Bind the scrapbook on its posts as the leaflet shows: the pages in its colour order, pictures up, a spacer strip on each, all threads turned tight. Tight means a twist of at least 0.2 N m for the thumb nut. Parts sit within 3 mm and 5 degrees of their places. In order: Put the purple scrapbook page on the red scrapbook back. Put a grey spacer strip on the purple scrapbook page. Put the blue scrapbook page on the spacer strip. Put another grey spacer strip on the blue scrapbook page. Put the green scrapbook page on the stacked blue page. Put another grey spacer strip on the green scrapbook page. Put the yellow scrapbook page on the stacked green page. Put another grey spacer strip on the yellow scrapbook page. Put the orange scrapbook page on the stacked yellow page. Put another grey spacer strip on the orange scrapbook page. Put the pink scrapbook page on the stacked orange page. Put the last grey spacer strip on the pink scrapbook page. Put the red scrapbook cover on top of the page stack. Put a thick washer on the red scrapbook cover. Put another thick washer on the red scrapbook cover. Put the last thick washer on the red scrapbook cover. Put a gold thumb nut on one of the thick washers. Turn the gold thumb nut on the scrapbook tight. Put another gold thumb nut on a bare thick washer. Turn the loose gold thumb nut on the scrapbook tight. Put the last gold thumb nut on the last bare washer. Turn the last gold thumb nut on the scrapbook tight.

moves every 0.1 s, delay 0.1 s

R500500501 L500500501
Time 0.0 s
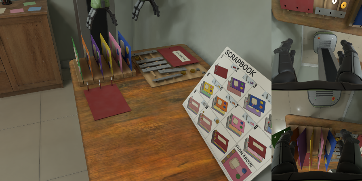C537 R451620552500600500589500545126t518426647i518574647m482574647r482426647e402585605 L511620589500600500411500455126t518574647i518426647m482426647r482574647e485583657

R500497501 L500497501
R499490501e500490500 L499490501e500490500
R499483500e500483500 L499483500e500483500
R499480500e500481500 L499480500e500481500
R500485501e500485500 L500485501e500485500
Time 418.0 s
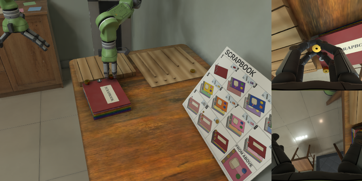C537 R374620476500600500600500505126t518400627i518603629m482601629r482397628e393567551 L468654479500600500492500400000t519505645i518493645m482495646r482506647e491586553

L501500501500534500500t500509501i500494501m500492500r500507499
Lm500492500r500507500
Lt500507501i500495502m500493501r500506501
Li500497501r500504501
Lt500501500
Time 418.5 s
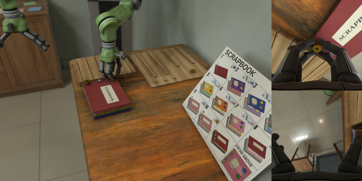C537 R375620476500600500600500505126t518400627i518603629m482601629r482397628e393567551 L468654479500600500444500417010t519513647i518487646m482487646r482512646e491587553

Lr500501500
L500499501499487500500
L500499501499464500500
L501499501500447500500
L501499501500441500500
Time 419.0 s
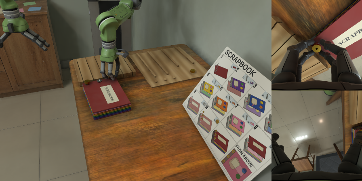C537 R375620476500600500600500505126t518400627i518603629m482601629r482397628e393567551 L468654479500600499486500401013t519515647i518486647m482486647r482514647e491586553

L501499501500439500500
L500500501500439501500
L500499501500440501500
L501499501500440500500
L501499501500440500500
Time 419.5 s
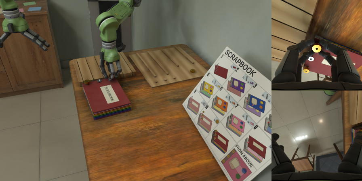C537 R375620476500600500600500505126t518400627i518603629m482601629r482397628e393567551 L468654479500600500575500434013t519515647i518486647m482486647r482514647e491583553

L501499501500440500500
L500499501500440500500
L500500501500440501500
L501499501500440501500
L501499501500440500500
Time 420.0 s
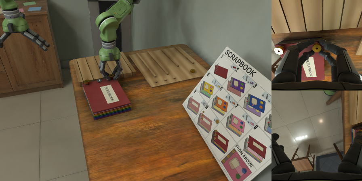C537 R375621476500600500600500505126t518400627i518603629m482601629r482397628e393567551 L468654479500600500589500546013t519515647i518486647m482486647r482514647e491578552

L501499501500439500500
L500499501500440500500
L501499501500440500500
Re500499499 L500499501500440500500e500501499
L501499501500440500500
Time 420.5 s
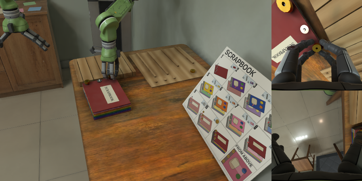C537 R375620476500600500600500505126t518400627i518603629m482601629r482397628e393567551 L468654479500600500510500599013t519515647i518486647m482486647r482514647e490575551

L501500501500439500500
L500499501499439500500
L500500502499440500500
L500499501500440501500
L501499501500440501500
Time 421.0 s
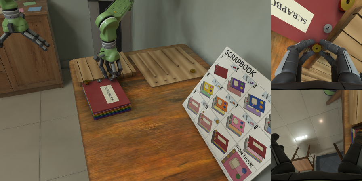C537 R375620476500600500600500505126t518400627i518603629m482601629r482397628e393567551 L468654479500600500416500554013t519515647i518486647m482486647r482514647e490573551

L501499501500440500500t500495500i500505500m500505500r500495500
L501499501500440500500
L500499501500453500500t500495500i500505500m500505500r500495500
L500499501500477500500t500495500i500506500m500505500r500495500
L500499501500494500500t500495500i500506500m500505500r500495500
